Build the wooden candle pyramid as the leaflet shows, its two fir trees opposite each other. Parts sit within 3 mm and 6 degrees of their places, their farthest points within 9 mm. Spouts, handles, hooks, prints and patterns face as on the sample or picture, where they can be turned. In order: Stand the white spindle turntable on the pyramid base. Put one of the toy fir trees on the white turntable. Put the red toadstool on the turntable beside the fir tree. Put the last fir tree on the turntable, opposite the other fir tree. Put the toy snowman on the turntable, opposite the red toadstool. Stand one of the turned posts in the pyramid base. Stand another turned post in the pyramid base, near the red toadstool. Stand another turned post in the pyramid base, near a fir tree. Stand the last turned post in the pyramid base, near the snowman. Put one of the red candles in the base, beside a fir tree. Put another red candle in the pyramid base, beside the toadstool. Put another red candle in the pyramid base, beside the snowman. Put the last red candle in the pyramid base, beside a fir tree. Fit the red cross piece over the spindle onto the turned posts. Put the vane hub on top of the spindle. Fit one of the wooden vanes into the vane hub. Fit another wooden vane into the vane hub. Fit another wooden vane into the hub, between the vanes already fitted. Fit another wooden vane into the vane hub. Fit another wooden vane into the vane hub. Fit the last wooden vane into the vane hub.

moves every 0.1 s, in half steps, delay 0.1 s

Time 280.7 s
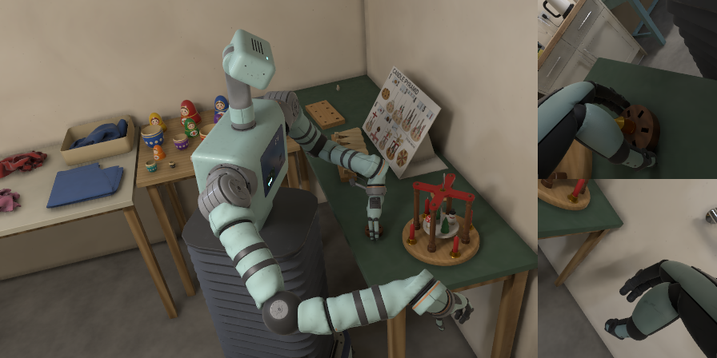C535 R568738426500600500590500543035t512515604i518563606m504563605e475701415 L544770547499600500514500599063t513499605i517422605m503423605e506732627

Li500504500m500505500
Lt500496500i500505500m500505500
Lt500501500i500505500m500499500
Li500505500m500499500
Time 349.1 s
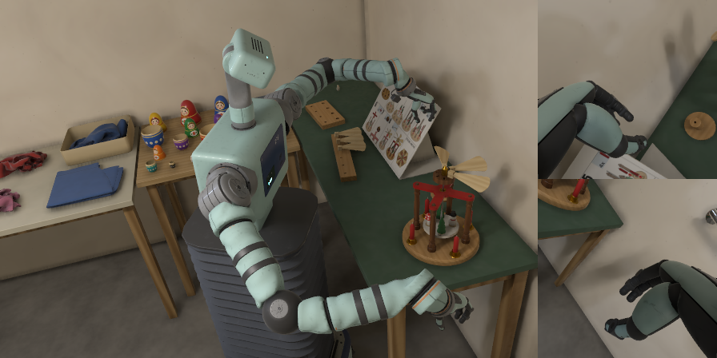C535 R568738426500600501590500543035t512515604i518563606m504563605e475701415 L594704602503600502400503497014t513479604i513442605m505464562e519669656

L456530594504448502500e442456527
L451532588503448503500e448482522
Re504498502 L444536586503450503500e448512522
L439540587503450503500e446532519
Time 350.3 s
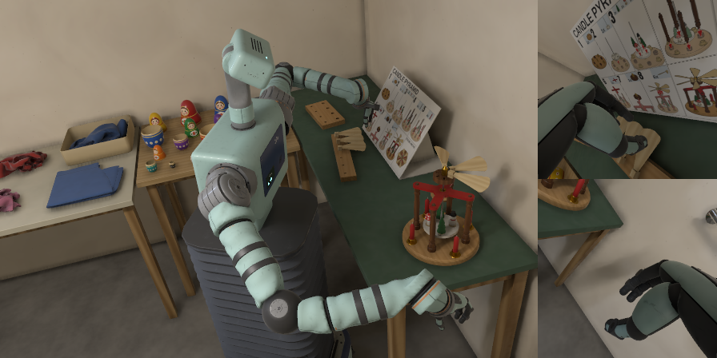C535 R568738426500600500590500543035t512515604i518563606m504563605e475701415 L554731654495600503461500408014t513479604i513442605m505464562e482677667

L422556560500450503500
L422558557500454503500
L429560549501464502500
L438558538501474502500
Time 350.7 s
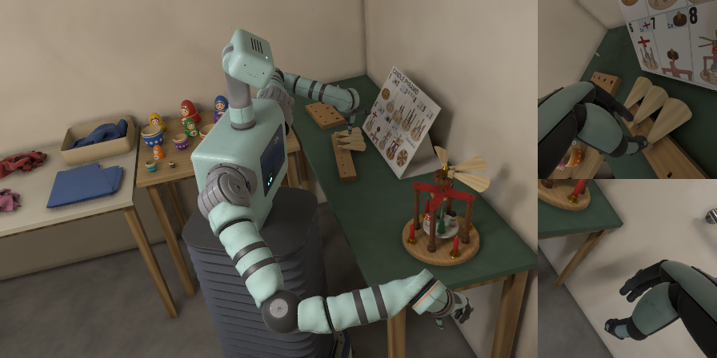C535 R568738426500600500590500543035t512515604i518563606m504563605e475701415 L538745666494600500494500400014t513479604i513442605m505464562e471681666

L455546527501486502500
L470532514
L485516504
hold
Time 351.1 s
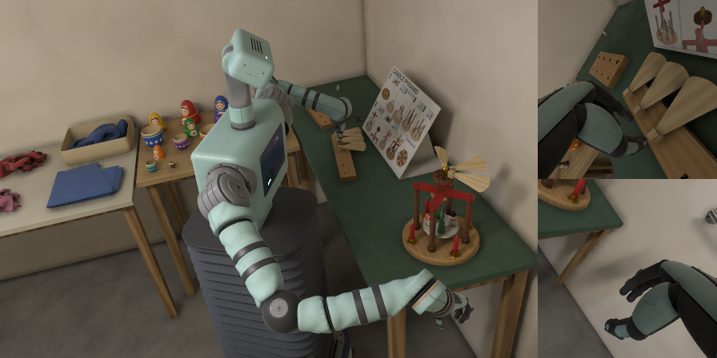C535 R568738426500600500590500543035t512515604i518563606m504563605e476701415 L531753670493600500500500400014t513479604i513442605m505464562e466684665

hold
hold
hold
L498508501500498500500
L498520501
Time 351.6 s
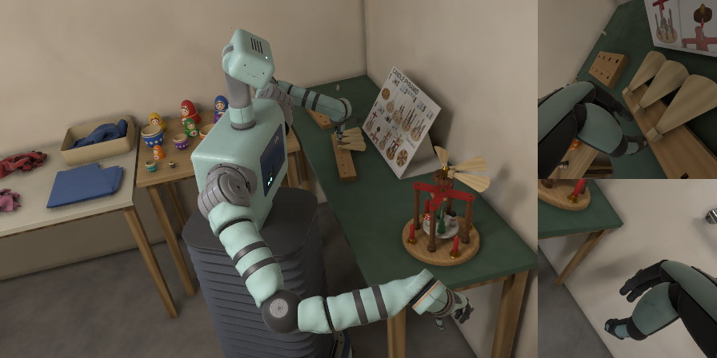C535 R568738426500600500590500543035t512515604i518563606m504563605e476701415 L531753670493600500500500400014t513479604i513442605m505464562e466684665

L498530501
L500534500t500497500i500502500
L499530498t500495500i500505500
L497522500
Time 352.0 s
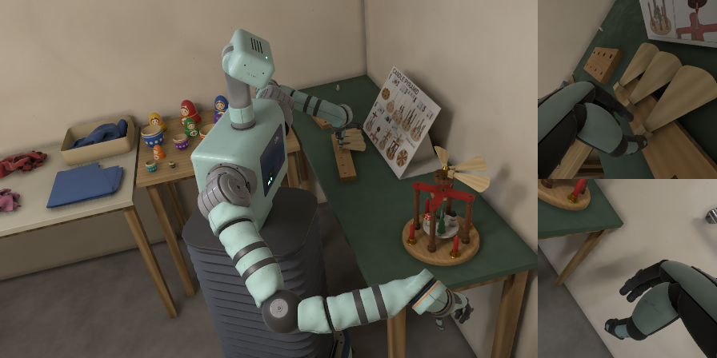C535 R568738426500600500590500543035t512515604i518563606m504563605e476701415 L532761670493600500501500400011t513477604i513444605m505464562e468689664

L497510500t500496500i500505500
Lt500496500i501505500
Lt500496500i501505500
Lt500496500i501505500
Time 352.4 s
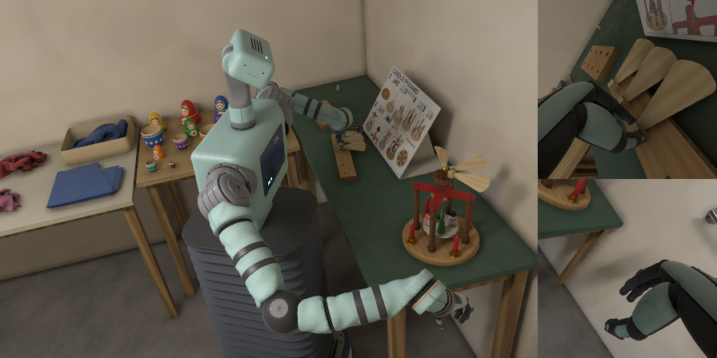C535 R568738426500600500590500543035t512515604i518563606m504563605e476701415 L532763670493600500501500400004t513473605i513449606m505464562e468690664

Lt500499500i500503500
Lt500495498i500505498
Lt501491497i501509497m500500498
L497496500t501487495i502511495m500500497
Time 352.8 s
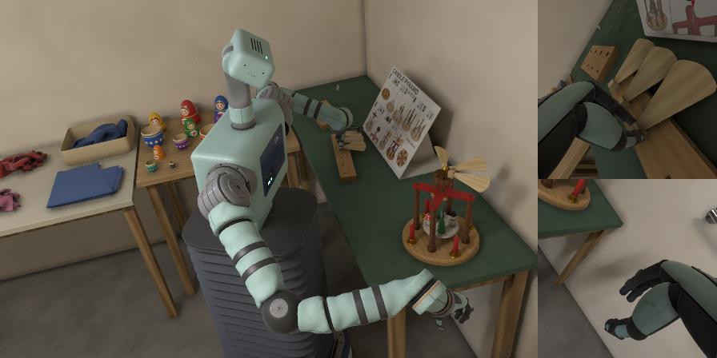C535 R568738426500600500590500543035t512515604i518563606m504563605e475701415 L532763670493600500501500400002t513472604i513451605m505464562e468690664

L497490500t501488496
L497484500t501488496i502512496m500500497
L499480498m500500497
L502474499
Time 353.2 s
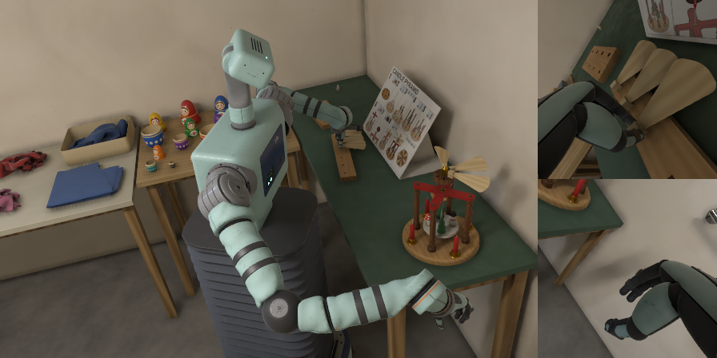C535 R568738426500600500590500543035t512515604i518563606m504563605e475701415 L532760670493600500501500400001t513471604i513451605m506464558e467689664

L516466492500504500500
L536458481500512500500m500500497
L553456467500528500500
L562454459499542498500
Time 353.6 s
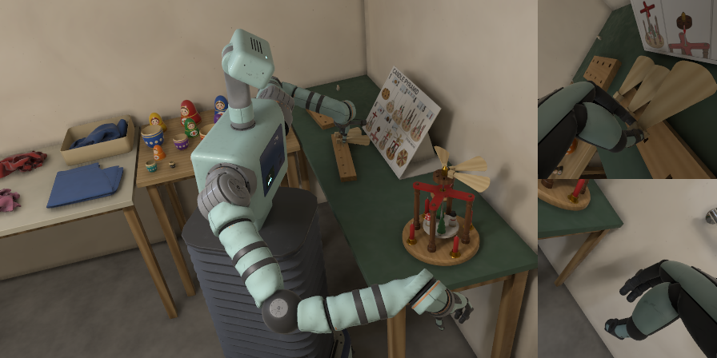C535 R568738426500600500590500543035t512515604i518563606m504563605e476701415 L539752666493600501490500400001t513471604i513451605m506463555e472686665

L562456456500550497500m500499498
L558460454500554497500
L556460451499554498500
L554460450499554498500
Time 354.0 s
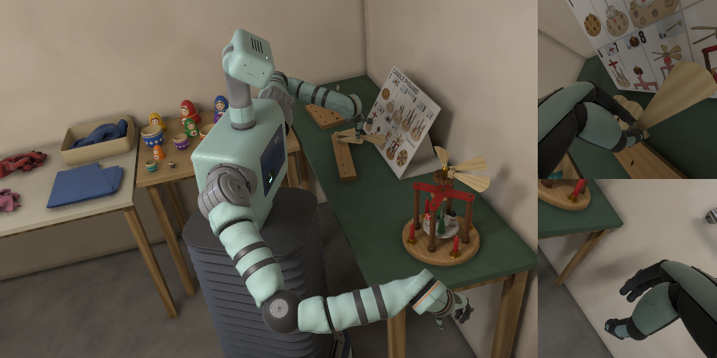C535 R568738426500600500590500543035t512515604i518563606m504563605e475701415 L553744656494600503452500412002t513471604i513451605m506462553e478683666

L555460447499556496500
L556458443499556496500
L555454438499556498500
L553454435499556498500
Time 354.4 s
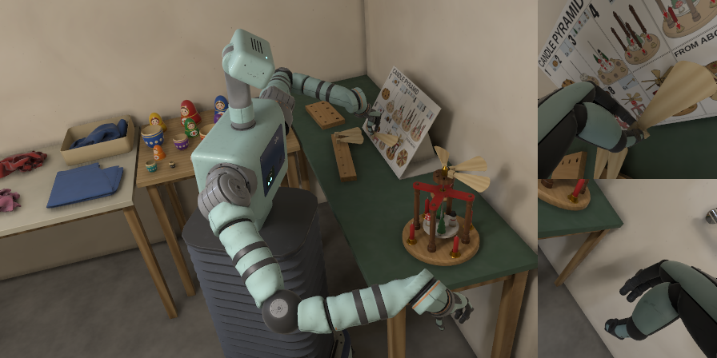C535 R568738426500600500590500543035t512515604i518563606m504563605e475701415 L566735644498600505420501440002t513471604i513451605m506462553e485680666

L550454432496556498500
L551452429496554498500
L549452428497554497500
L545452426496556498500
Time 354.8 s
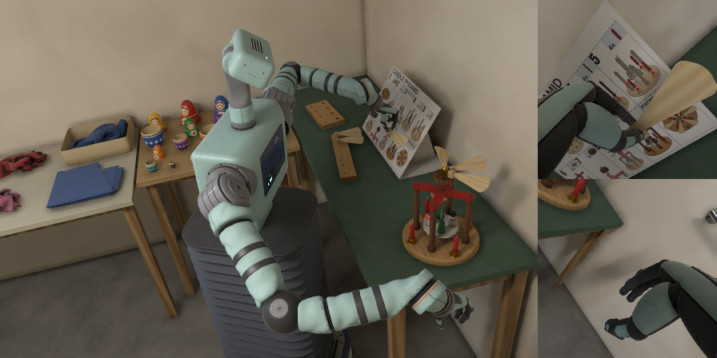C535 R568738426500600500590500543035t512515604i518563606m504563605e475701415 L577725628501600505403502477002t513471604i513451605m506462553e494675665

L543450423497556500500
L540450423497556500500
L536450421496556498500
L533452421496554498500
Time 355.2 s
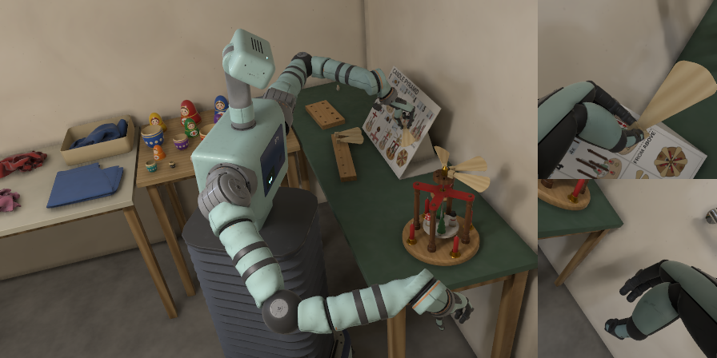C535 R568738426500600500590500543035t512515604i518563606m504563605e475701415 L587715611502600503402502520002t513471604i513451605m506462553e506666662

L530452423496554501500e553472477
L527452426496554501500e555516478
Re503498500 L523456424496556501500e562552474
L519458422497556500500
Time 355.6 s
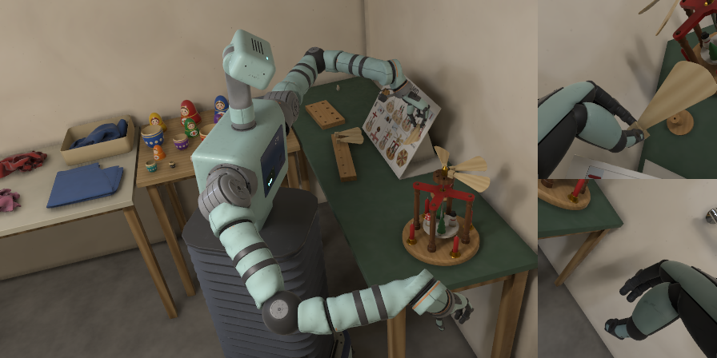C535 R568738426500600500590500543035t512515604i518563606m504563605e475701415 L593706594502600500418502558002t513471604i513451605m506462553e518667657

L514460423497556500500
L510462427497556500500
L505464428497556500500
L504466429497556500500
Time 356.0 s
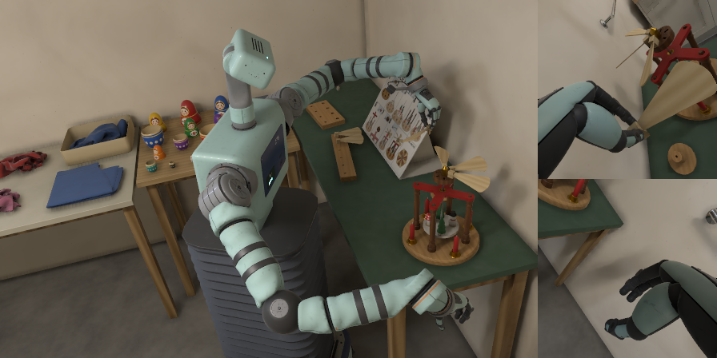C535 R568738426500600500590500543035t512515604i518563606m504563605e475701415 L596698578502600498450503587002t513471604i513451605m506462553e533675646

L502468433497554500500
L497472437498554501500
L494478440498554501500
L493482441498554501500
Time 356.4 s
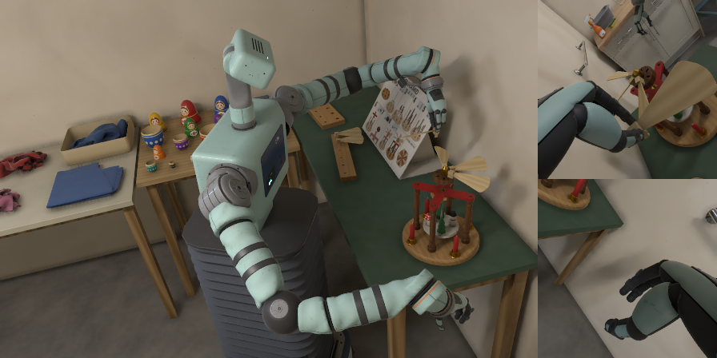C535 R568738426500600500590500543035t512515604i518563606m504563605e475701415 L596693564500600496490504599002t513471604i513451605m506462553e546677632

L491484445498554501500
L489488446498554501500
L486494449498554501500
L485498450501556502500
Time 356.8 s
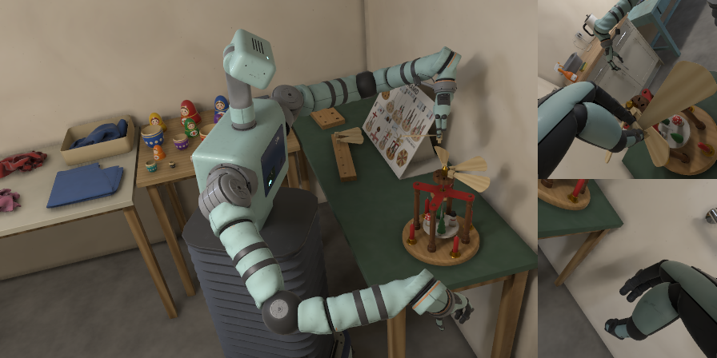C535 R568738426500600500590500543035t512515604i518563606m504563605e475701414 L594691551497600496531505595002t513471604i513451605m506462553e554676617

L483504452501554502500
L481512449500550500500
L479524447500544500500
L479534447501534502500
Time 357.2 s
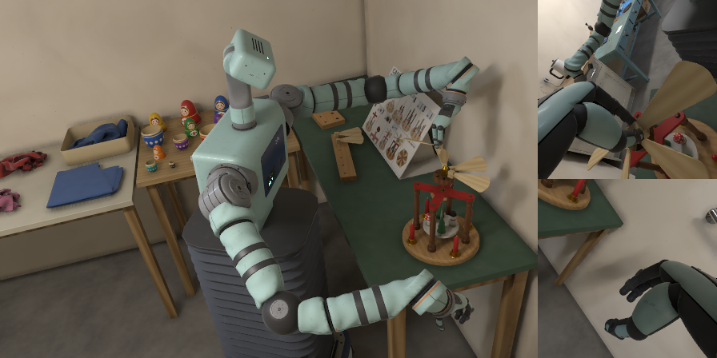C535 R568738426500600500590500543035t512515604i518563606m504563605e475701414 L591694540495600498565505576002t513471604i513451605m506462553e559674602

L483532457500520500500
L487524472
L493512488500502500500
hold
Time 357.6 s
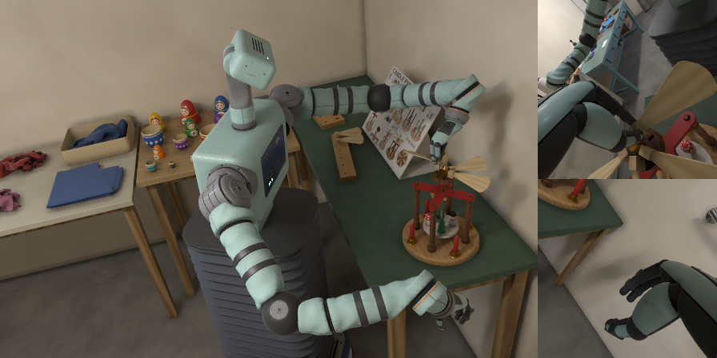C535 R568738426500600501590500543035t512515604i518563606m504563605e475701414 L588700533494600499572505569002t513471604i513451605m506462553e559677596

hold
hold
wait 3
L498498504
hold
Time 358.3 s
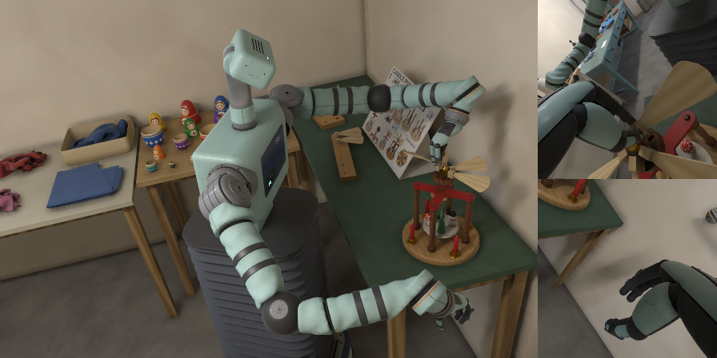C535 R568738426500600500590500543035t512515604i518563606m504563605e475701414 L589700533494600499572505569002t513471604i513451605m506462553e559677595

L497496503
hold
hold
L498500501
L500504503
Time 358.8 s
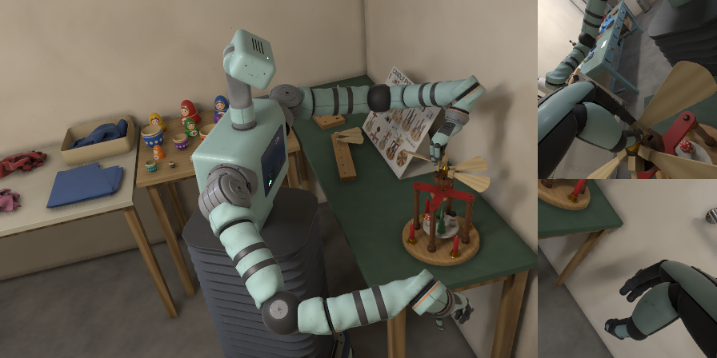C535 R568738426500600500590500543035t512515604i518563606m504563605e475701414 L589700533494600499572505569002t513471604i513451605m506462553e559677595

L498504504
L497504503
L497504503
L497506500
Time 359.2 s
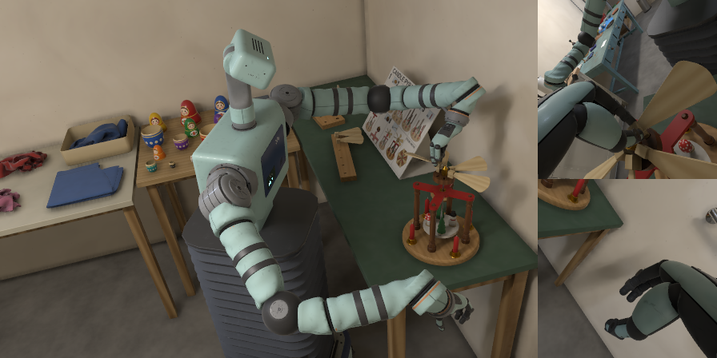C535 R568738426500600500590500543035t512515604i518563606m504563605e475701414 L589702533494600499572505569002t513471604i513451605m506462553e559678596

hold
L497500503
hold
hold
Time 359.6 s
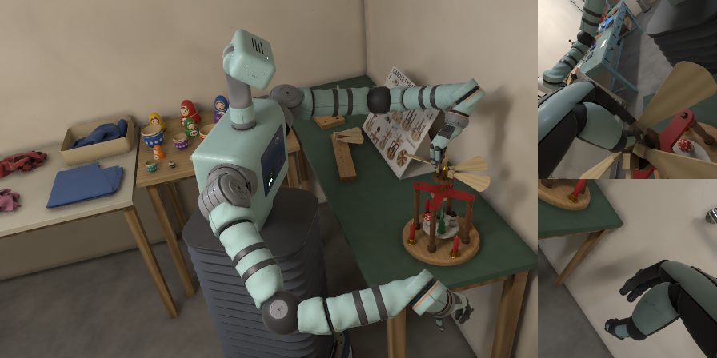C535 R568738426500600500590500543035t512515604i518563606m504563605e475701414 L589703533494600499572505569002t513471604i513452605m506462553e559679596

L498504501497500500500t500489497i502513495
L498508501496498498500
L498512501497498497500
L498516501
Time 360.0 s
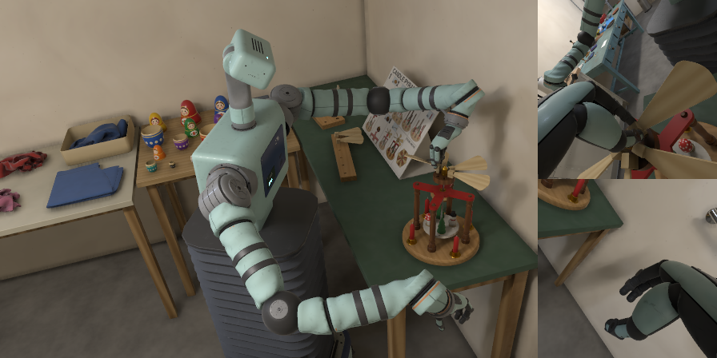C535 R568738426500600500590500543035t512515604i518563606m504563605e475701414 L589704533495600497571505570002t512471604i513452605m506462553e559680596

L498518501
L498516501
L500512503
hold
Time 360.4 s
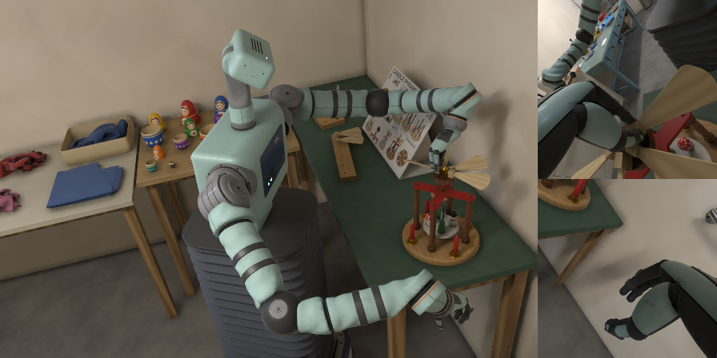C535 R568738426500600500590500543035t512515604i518563606m504563605e475701415 L588706533496600497571505570002t512471604i513452605m506462553e558682597

hold
L498504501
Lt501491498i501509497
L498502501t500497499i500503499
L498498501t500501500i500499500
Lt500501500i500499500
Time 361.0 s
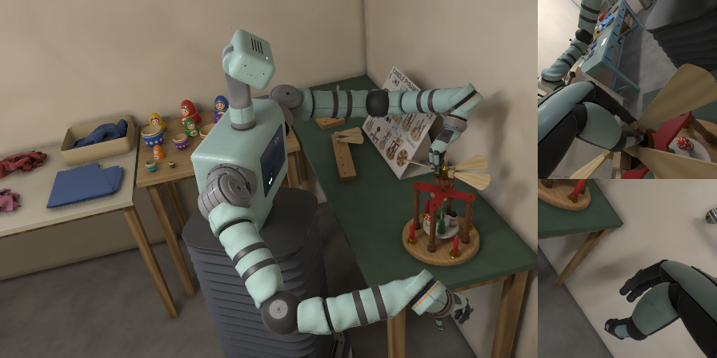C535 R568738426500600500590500543035t512515604i518563606m504563605e475701415 L588706533496600497571505570002t512472605i513452605m506462553e558682597

L497494500t500502500i500498500
L496480501t500502500i500498500
L497468503
L498468510500494500500t500507500i499493500m500500502
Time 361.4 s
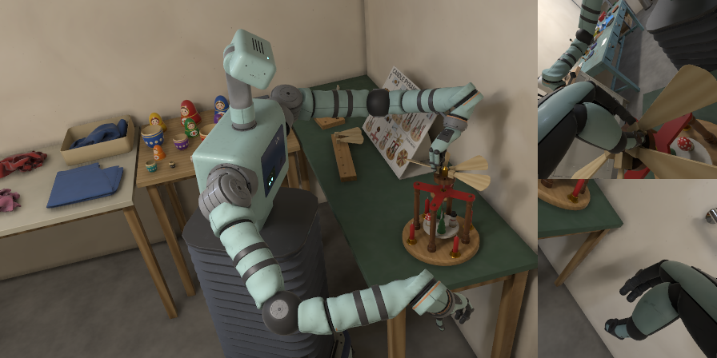C535 R568738426500600500590500543035t512515604i518563606m504563605e475701414 L588704533496600497571505570006t512475605i513450605m506462553e559680597

L498472523500486500500t500505500i499493500m500502504e498498520
L499480543499474498500m500501506
L500488560499462498500i500497500m500500503
L499492568500452500500t501500500m500500502
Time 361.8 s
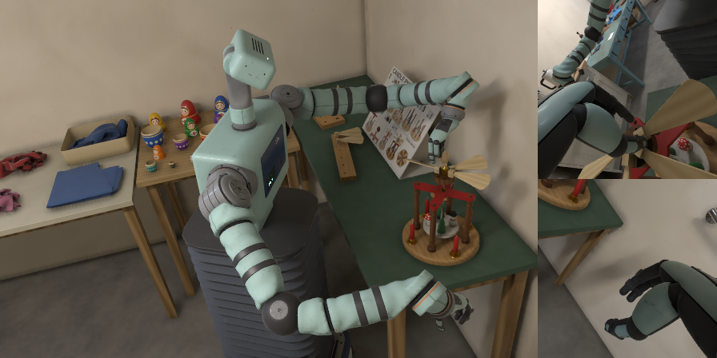C535 R568739426500600501590500543035t512515604i518563606m504563605e475701414 L589699539497600497560504580014t512479605i513443605m506464558e557681608

L498496569500446500500m500500502
L498498572500444500500
L499498577500446500500
L498500579502444499500m500500502
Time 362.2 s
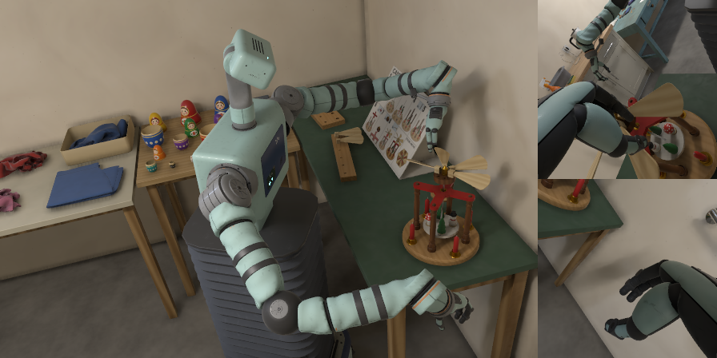C535 R568738426500600500590500543035t512515604i518563606m504563605e475701414 L589699555499600496523504597014t513479605i513442605m506464560e547683628

L498502582502444499500
L495502582500446500500e436494576
L494504583500446500500m500500501e434492568
L494508583502444499500
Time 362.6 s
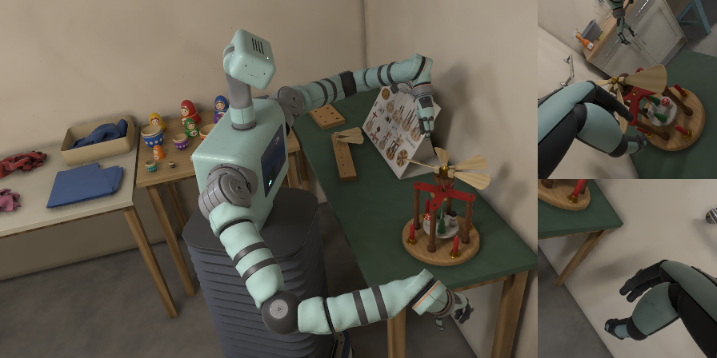C535 R568738426500600501590500543035t512515604i518563606m504563605e475701414 L589699571501600496486504599014t513479605i513442605m506464561e537682642

L492510584502444499500
L488512586503444500500
L486514587503444500500e428470544
L485516582503446500500e427486537
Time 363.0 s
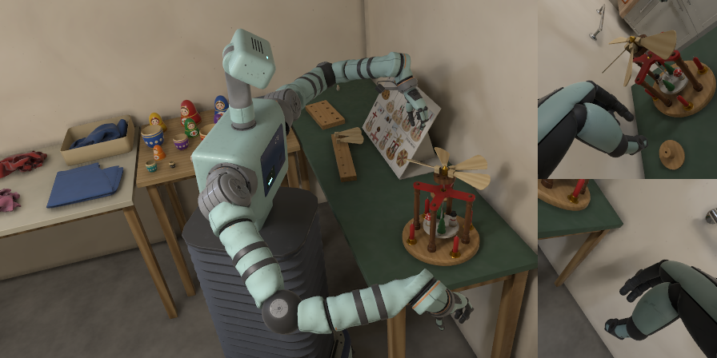C535 R568738426500600500590500543035t512515604i518563606m504563605e475701414 L587702592504600498441504581014t513479605i513442605m506464562e515674658

Re502502506 L484518578503446500500e435496528
L480518579503444500500e435508525
L476526580501444502500e444522518
L476522580503444500500e445520515
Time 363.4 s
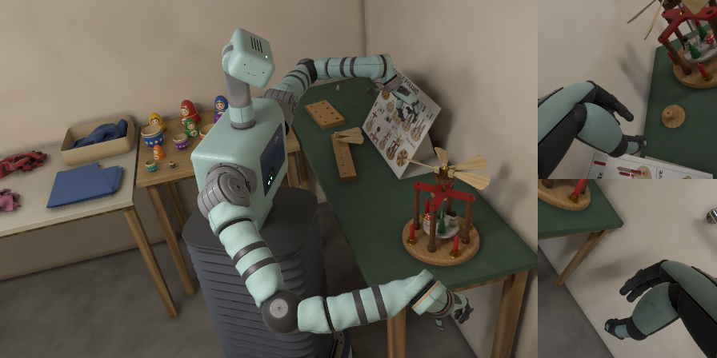C535 R568739426499600501590500543035t512515604i518563606m504563605e475702415 L584706607504600500416503555014t513479605i513442605m506464562e505675662

L473524577504444502500e449522511
L469524575503442503500
L465528573503442503500
L462530570503444500500
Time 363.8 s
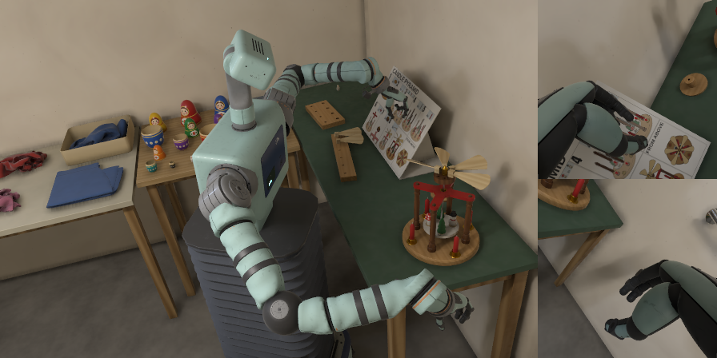C535 R568738426500600500590500543035t512515604i518563606m504563605e475702415 L578712626503600503400502510014t513479605i513442605m506464562e489680666

L463530568503444500500
L458532566503442503500
L454534564503442503500
L452536564503442503500
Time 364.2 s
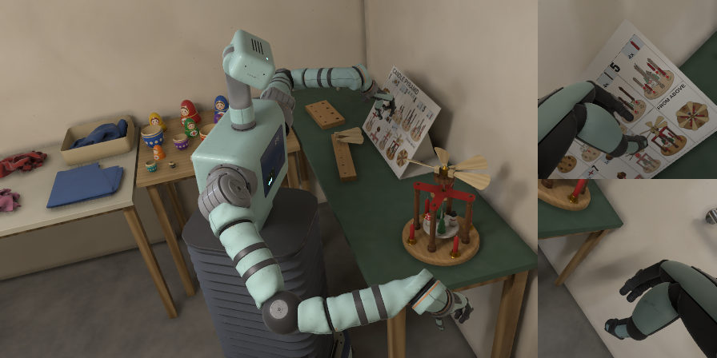C535 R568738426500600500590500543035t512515604i518563606m504563605e476702415 L570719641501600504405502468014t513479605i513442605m506464562e480682666

L449538563501442504500
L448536559501444504500
L448536556503442503500
L447538555503442503500
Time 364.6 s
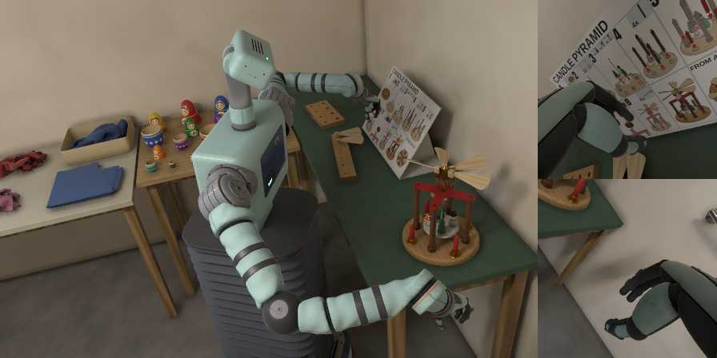C535 R568738426500600500590500543035t512515604i518563606m504563605e476702415 L560726654498600504427501431014t513479605i513442605m506464562e474683666

L444540554500442503500
L444540554500442503500
L444542554501444504500e486514496
L439548558501446504500
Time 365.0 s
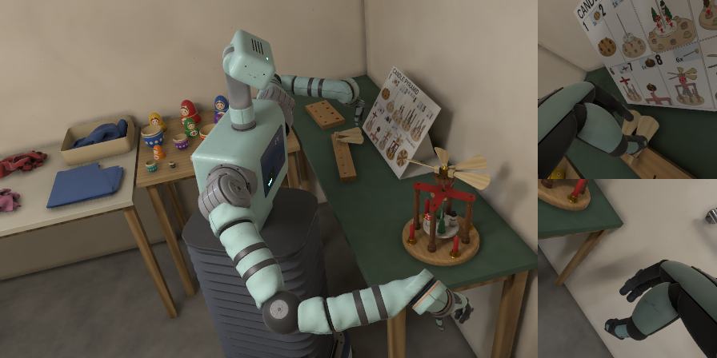C535 R568738426500600500590500543035t512515604i518563606m504563605e476702415 L548735666495600502463500407014t513479605i513442605m506464562e470684665

L436552561500448503500
L441556560500460503500
L448552553501474502500
L464540541500486500500
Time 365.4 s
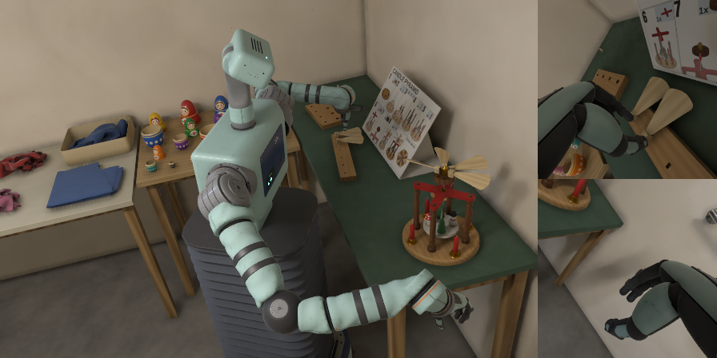C535 R568738426500600500590500543035t512515604i518563606m504563605e476701415 L536747679493600500496500400014t513479605i513442605m506464562e464689663

L478528526500494500500
L487512513
hold
hold
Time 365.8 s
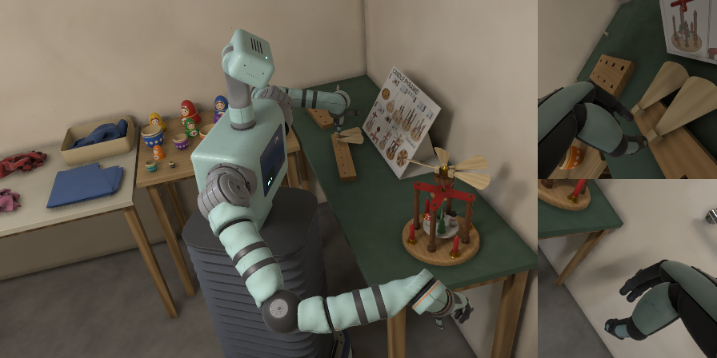C535 R568738426500600500590500543035t512515604i518563606m504563605e476701415 L532753684493600499501500400014t513479605i513442605m506464562e462691662

hold
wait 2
L497498497
hold
L499496498
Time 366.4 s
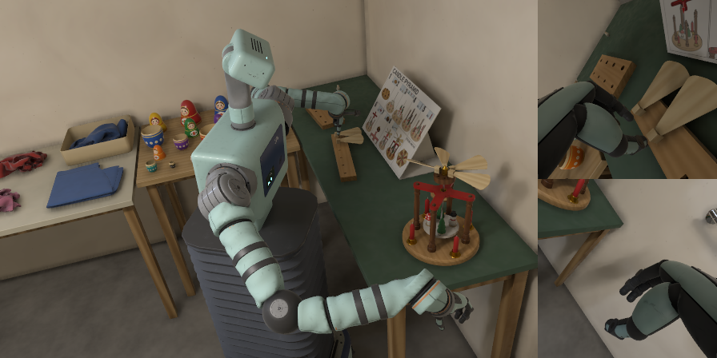C535 R568738426500600500590500543035t512515604i518563606m504563605e476701415 L531753684493600500501500400014t513479605i513442605m506464562e462691662

hold
hold
L497508500
L496520498
L497530500
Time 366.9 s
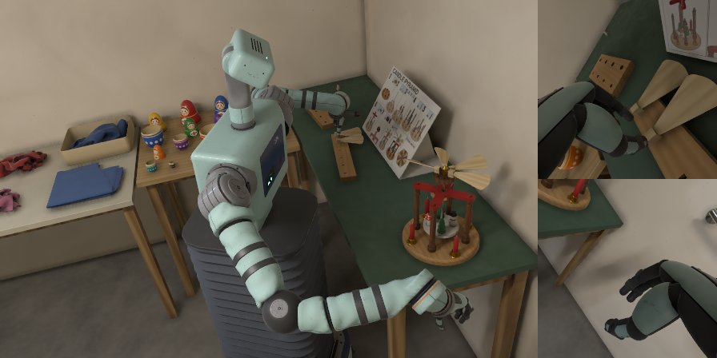C535 R568738426500600500590500543035t512515604i518563606m504563605e476701415 L531754684493600500501500400014t513479605i513442605m506464562e462691662

L497534500t500496500i500503500
L497530500t500494500i500505500
L499522498
L499510498t500495500i500505500
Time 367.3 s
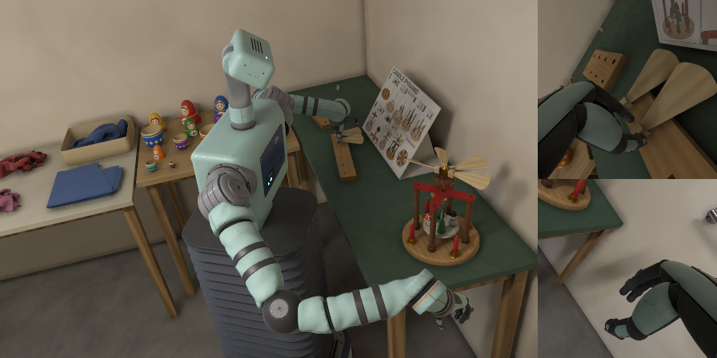C535 R568738426500600500590500543035t512515604i518563606m504563605e476701415 L531762684493600500501500400009t513476605i513445605m506464562e463695661

Lt500495500i501505500
Lt500495500i501505500
Lt500495500i501505500
Lt500497499i500503499
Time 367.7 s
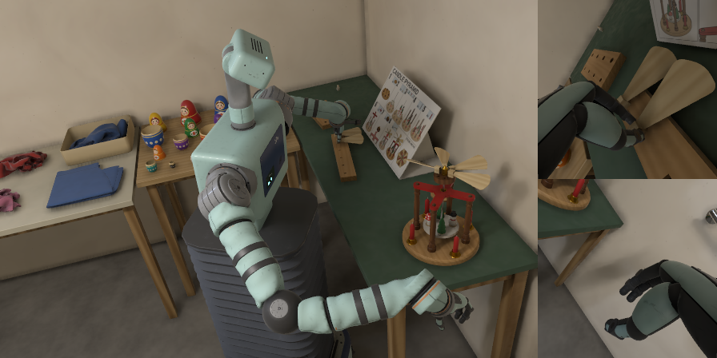C535 R568738426500600500590500543035t512515604i518563606m504563605e476701415 L531763684493600500501500400002t513471605i514449606m506464562e463696661

Lt501493497i501507497m500500499
Lt501488495i502512495m500500497
L498496501
L497490500t501488496m500500497
L497484500m500500497
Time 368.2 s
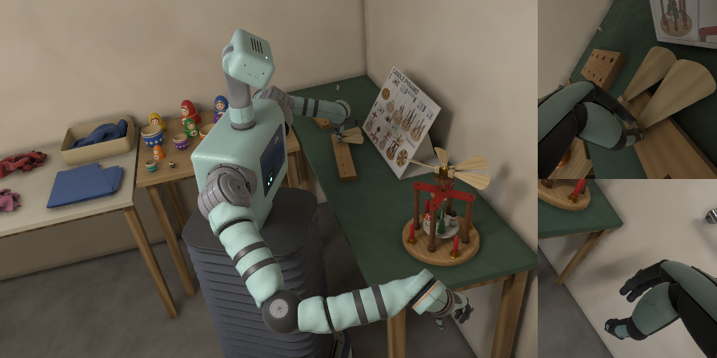C535 R568738426500600500590500543035t512515604i518563606m504563605e476701415 L531762684493600500501500400000t513470604i514450605m506464559e463696661

L497478500
L500474497m500500497
L514466483500506500500
L533460468502514499500
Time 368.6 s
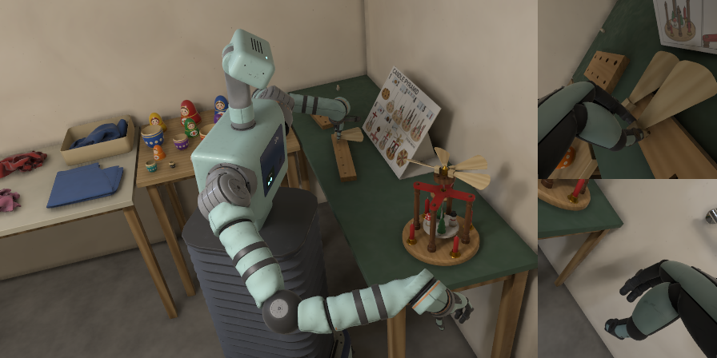C535 R568738426500600500590500543035t512515604i518563606m504563605e476701415 L531759684493600500501500400000t513470604i514450605m506464557e462694661

L547454450500524497500m500500498e527480511
L557448437500532497500
L559446430500532497500
L558444429499532498500m500499499
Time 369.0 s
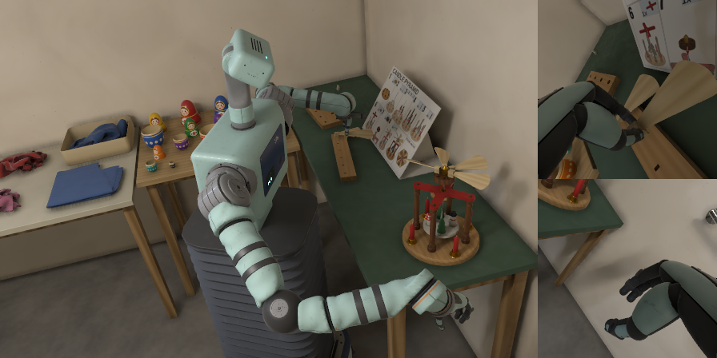C535 R568738426500600500590500543035t512515604i518563606m504563605e476701415 L543748672494600502481501402000t513470604i514450605m506464554e470690664

L558444426499532498500
L557446424497530497500
L554444424497528497500
L550444422499526498500
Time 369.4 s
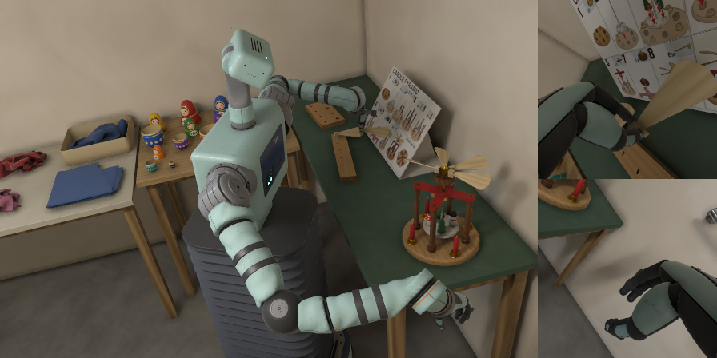C535 R568738426500600500590500543035t512515604i518563606m504563605e476701415 L556736656496600502458501409001t513470604i514450605m506463553e482685665

L549444421499526498500
L546444420497526497500
L544444419497526497500
L543444417497526497500
